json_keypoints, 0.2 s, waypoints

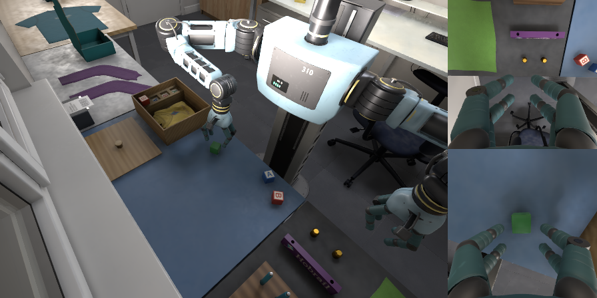R 311 -141 51, 12 3 -99, 31 -95 0, 56, tips 19 -36 131, 19 36 131, -19 36 131, -19 -36 131. L 348 406 222, 1 0 -100, -11 -99 0, 26, tips 19 21 131, 19 -21 131, -19 -21 131, -19 21 131. Base. Camera 741 259 716, -48 -41 -78, -69 73 4
{"right": {"points": [296.9, -145.1, 170.1, 298.9, -105.1, 50.8, 322.5, -176.9, 51.1], "thumb": [18.6, -36.1, 131.0], "index": [18.6, 35.7, 131.0], "middle": [-18.6, 36.2, 130.9], "ring": [-18.6, -35.8, 130.9]}, "left": {"points": [347.3, 406.9, 342.1, 345.6, 383.6, 222.1, 350.7, 429.1, 222.0], "thumb": [18.6, 21.0, 131.0], "index": [18.6, -21.0, 131.4], "middle": [-18.6, -20.9, 131.3], "ring": [-18.6, 20.9, 131.1]}, "base": [0.0, 0.0, 0.000]}

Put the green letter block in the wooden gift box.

{"right": {"points": [296.6, -145.3, 160.1, 298.6, -105.3, 40.9, 322.2, -177.0, 41.1], "thumb": [18.6, -36.3, 131.0], "index": [18.6, 35.8, 130.9], "middle": [-18.6, 36.5, 131.1], "ring": [-18.6, -35.9, 130.8]}, "left": {"points": [347.3, 406.7, 342.1, 345.6, 383.5, 222.2, 350.7, 428.9, 222.0], "thumb": [18.6, 20.4, 131.3], "index": [18.6, -21.1, 131.7], "middle": [-18.6, -21.2, 131.5], "ring": [-18.6, 21.5, 131.3]}, "base": [0.2, 0.0, 0.000]}
